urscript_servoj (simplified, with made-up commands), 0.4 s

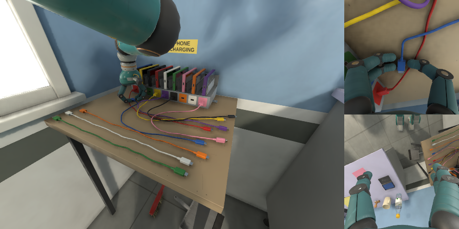R joints 117 52 -54 97 120 -115 -8, 361 -92 446, 0 0 -100, 0 100 0, 126, tips 0 -75 146, 12 74 147, -12 74 147. L joints 79 16 108 76 -70 -81 -83, 419 579 0, 1 7 -100, -100 7 0, 21, tips 0 20 129, 12 -19 130, -12 -19 131. Torso joints 477. Base. Head 46 31. Camera 171 65 254, 60 62 -52, 72 -70 0
right: servoj([2.0466, 0.9078, -0.9383, 1.6916, 2.0981, -2.0106, -0.1345])
right: rq_move(0)
right: set_thumb([0.000, -0.075, 0.146])
right: set_index([0.012, 0.074, 0.147])
right: set_middle([-0.012, 0.074, 0.147])
left: servoj([1.3785, 0.2787, 1.8864, 1.3230, -1.2296, -1.4111, -1.4515])
left: rq_move(212)
left: set_thumb([0.000, 0.020, 0.129])
left: set_index([0.012, -0.019, 0.130])
left: set_middle([-0.012, -0.019, 0.131])
set_torso([0.477])
set_base([0.000, 0.000, 0.0000])
set_head([0.8016, 0.5423])

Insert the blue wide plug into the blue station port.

right: servoj([2.0479, 0.9061, -0.9386, 1.6897, 2.0976, -2.0113, -0.1344])
left: servoj([1.3728, 0.2851, 1.8884, 1.3119, -1.2248, -1.4081, -1.4500])
left: rq_move(230)
left: set_thumb([0.000, 0.016, 0.129])
left: set_index([0.012, -0.014, 0.130])
left: set_middle([-0.012, -0.014, 0.130])
set_base([0.000, 0.000, 0.0001])
set_head([0.7992, 0.5408])
